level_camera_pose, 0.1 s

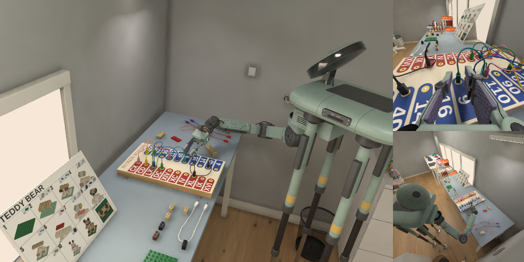R 25 888 1447, -51 31 -80, -84 0 54, 26. Base. Camera 1749, 3 47 88, 100 -7 0
R506722612449531420416500554026 B500500500

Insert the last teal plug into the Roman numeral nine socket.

R509712617452544424415499553026
